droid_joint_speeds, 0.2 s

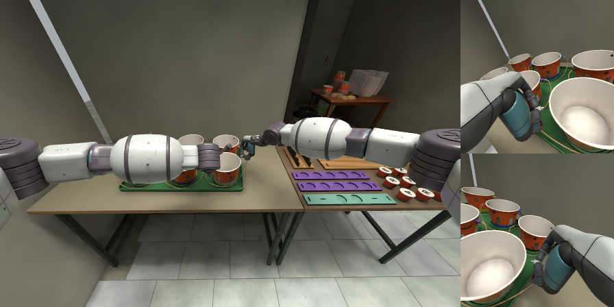R joints 115 36 -103 80 81 -31 37, 909 -71 914, -1 30 -95, 94 32 9, 0, tips 25 45 133, 27 69 135, 9 56 79. L joints 112 38 -100 110 38 -92 130, 781 125 917, 27 -11 -96, -65 -75 -10, 0, tips 24 -44 133, 28 -68 136, 9 -55 79. Torso joints 442. Base. Head 0 35. Camera 223 1 1414, 82 0 -57, 0 -100 0

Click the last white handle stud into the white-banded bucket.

[-0.01, -0.04, 0.01, -0.05, 0.02, -0.01, -0.03, 1.00, 0.000, 0.000, 0.000, 0.000, 0.000, 0.000, 0.000, 0.000, 0.000, -0.01, 0.01, 0.00, -0.03, 0.00, 0.03, -0.02, 1.00, 0.000, 0.000, 0.000, 0.000, 0.000, 0.000, 0.000, 0.000, 0.000, 0.000, 0.000, 0.000, 0.00, 0.00, 0.00]
